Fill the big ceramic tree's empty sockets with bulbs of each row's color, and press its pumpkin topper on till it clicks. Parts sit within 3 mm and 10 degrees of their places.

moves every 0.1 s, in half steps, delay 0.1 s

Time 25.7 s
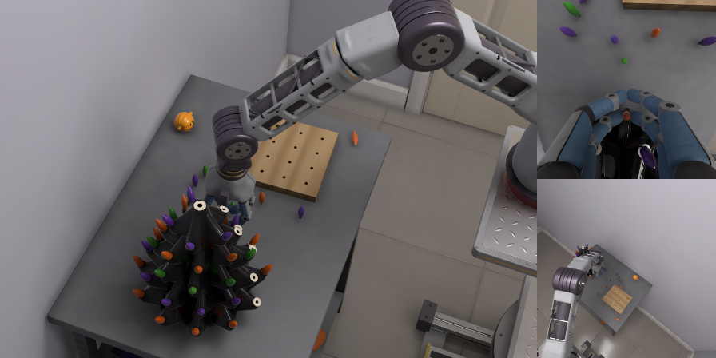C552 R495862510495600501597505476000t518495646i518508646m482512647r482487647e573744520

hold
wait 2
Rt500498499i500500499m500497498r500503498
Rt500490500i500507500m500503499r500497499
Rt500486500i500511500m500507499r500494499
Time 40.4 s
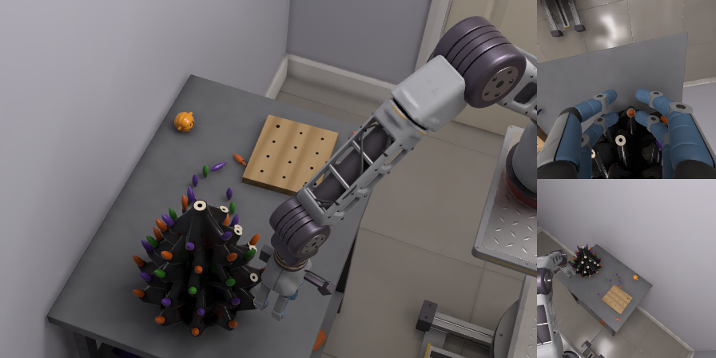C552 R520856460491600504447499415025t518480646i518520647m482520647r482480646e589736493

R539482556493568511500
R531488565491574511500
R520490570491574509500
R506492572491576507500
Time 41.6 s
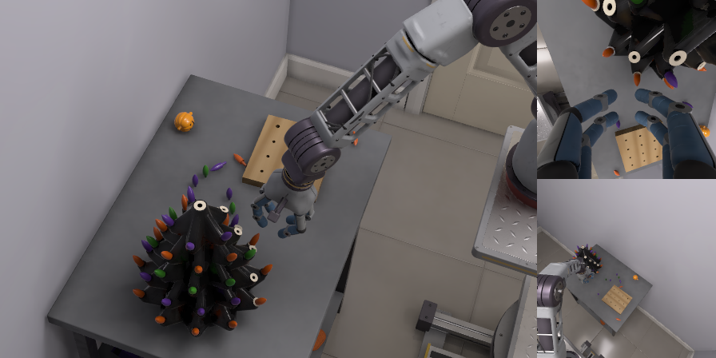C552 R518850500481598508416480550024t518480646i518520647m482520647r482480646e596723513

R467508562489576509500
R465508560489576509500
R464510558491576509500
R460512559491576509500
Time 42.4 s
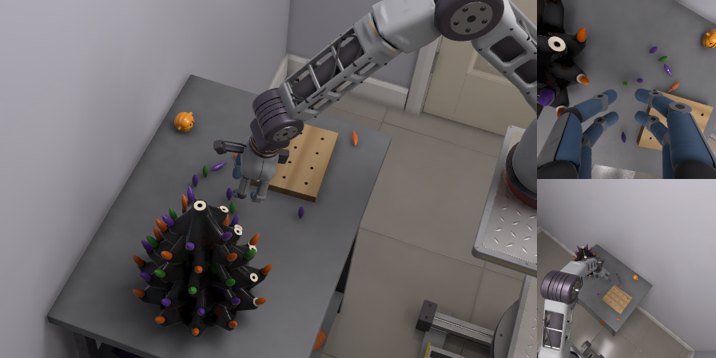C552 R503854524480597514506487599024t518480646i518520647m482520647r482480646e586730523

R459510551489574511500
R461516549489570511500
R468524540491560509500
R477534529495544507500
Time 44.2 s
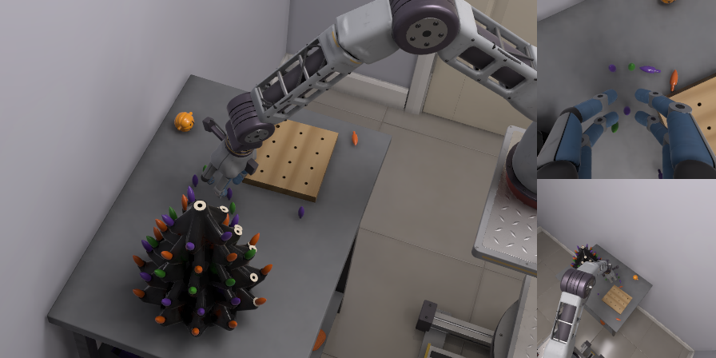C552 R492870538480596517566500575024t518480646i518520647m482520647r482480646e573743529

R502530500
R500520500
R500512500
R500506500
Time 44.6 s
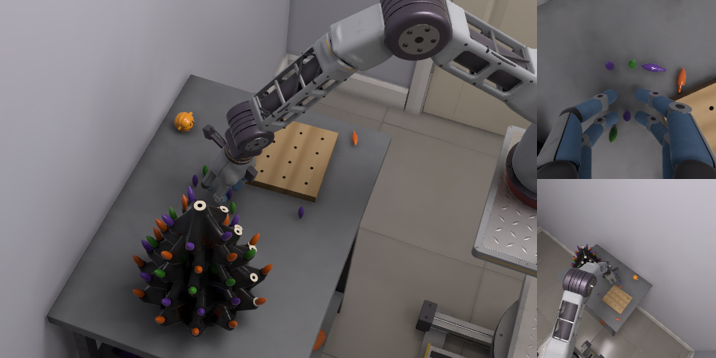C552 R492875538480596517566500575024t518480646i518520647m482520647r482480646e571747529

hold
hold
R498500502
R498500504
hold
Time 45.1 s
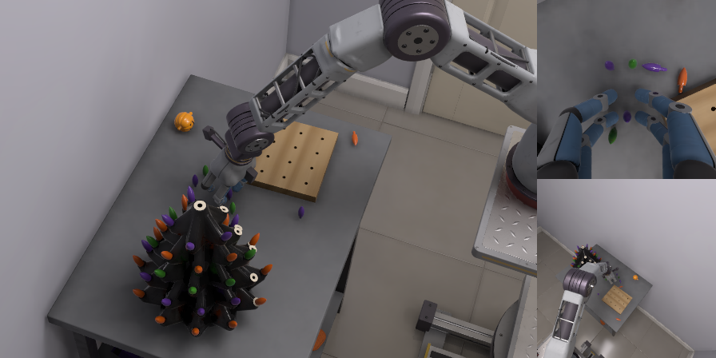C552 R492876538480596517566500575024t518480646i518520647m482520647r482480646e570747529

hold
hold
Rt500503500i500497500m500496500r500503500
Rt500505500i500495500m500495500r500504500
Ri500495500m500494500r500504500
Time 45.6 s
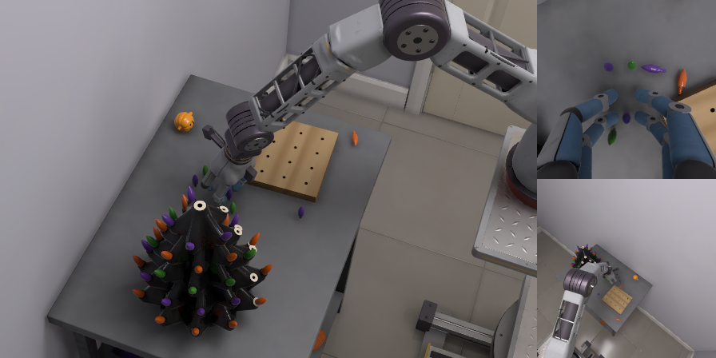C552 R492876538480596517566500575021t518482646i518518647m482518647r482481646e570747529

Rt500505500i500495500m500494500r500504500
Rt500505500i500495500m500494500r500504500
Rt500505500i500495500m500494500r500504500
Rt500505500i500495500m500499500r500499500
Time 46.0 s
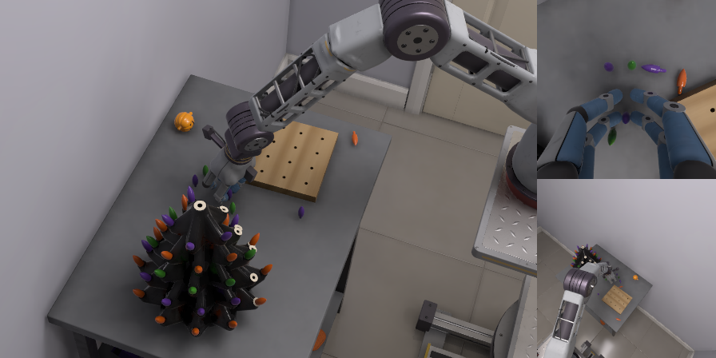C552 R492876538480596517566500575008t518488646i518512647m482512647r482485647e570747529

Rt500505500i500495500r500499500
Rt500505500i500495500
Rt500500499i500498499m500496498r500503499
R500494500t500503498i500494497m500491497r500508498
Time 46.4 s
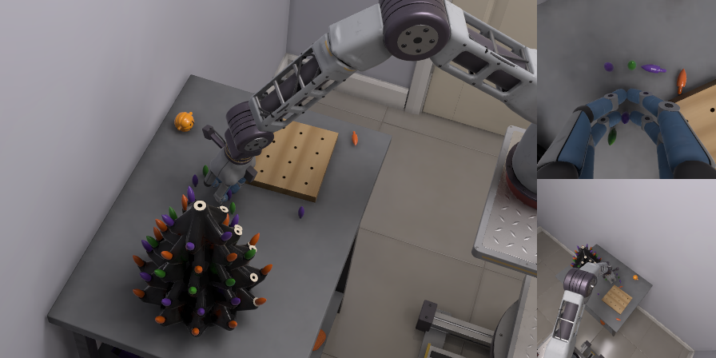C552 R492876538480596517566500575000t518494647i518508647m482512647r482484647e570747529

R500484500t500506496i500489494m500486494r500513495
R500466500t500508496i500488494m500485494r500514494
R500448498t500501500i500498499m500494498r500505498
R495438494496504498500t500501500i500498499m500495498
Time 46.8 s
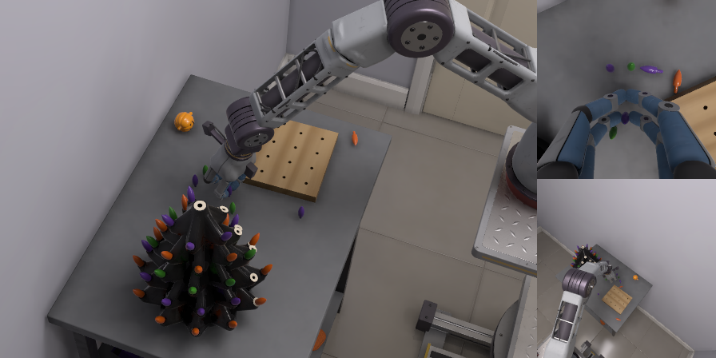C552 R492871538480596517566500575000t518494645i518506645m482510646r482486646e572745529

R491446489492512497500
R484458486487520495500
R480466480483526494500
R477466476479530492500
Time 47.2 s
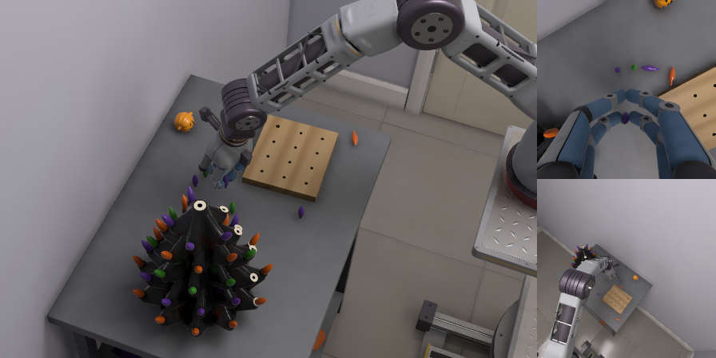C552 R490861536484598513573503568000t518493646i518506646m482510647r482485646e575741529

R477464474477530491500
R477462476475530491500
R475464477473528493500
R477466476473528493500
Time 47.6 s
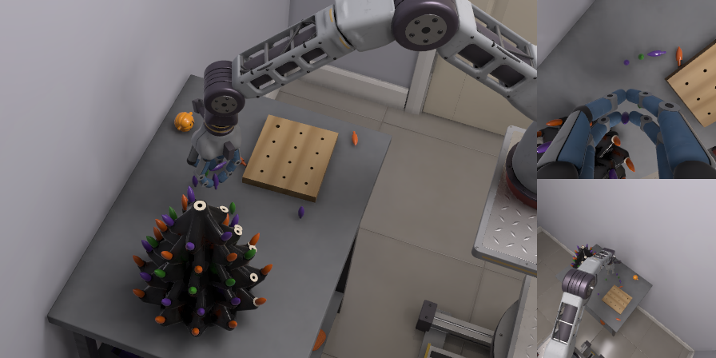C552 R486854530491600499586508550000t518493646i518506646m482510647r482485646e573743530

R477468474473528491500
R477468476475528491500
R478468480477526493500
R484478482479520494500
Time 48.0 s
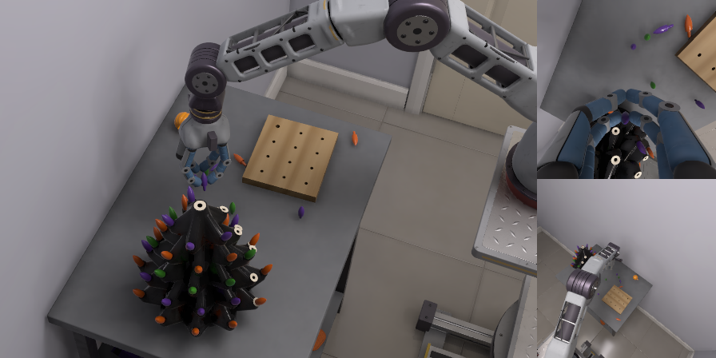C552 R481847525495598483595510531000t518493646i518506646m482510647r482485646e571746533

R488500479483514496500
R493518475490510497500
R497532474
R500532480
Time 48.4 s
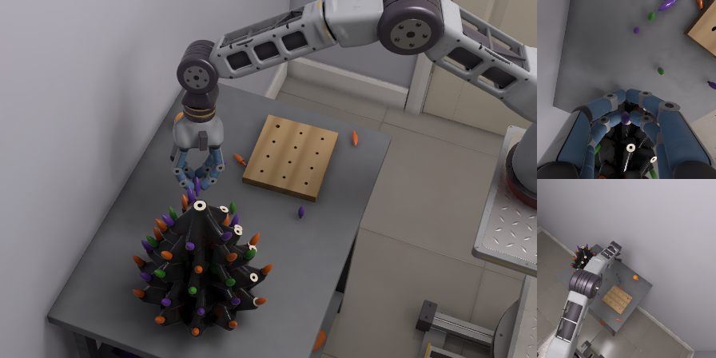C552 R479847520495597474597510521000t518493646i518506646m482510647r482485646e569749534

R500526486
R499512494
R500504498
hold
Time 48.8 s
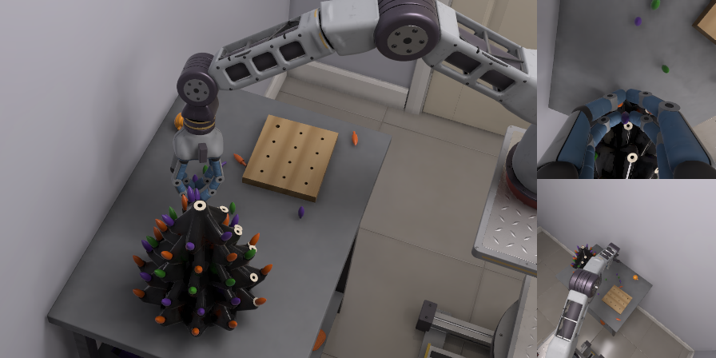C552 R479852518495596474597510521000t518493646i518506646m482510647r482485646e568751533

hold
R500500500
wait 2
R502500498
R503498494
R503496490
R503494490
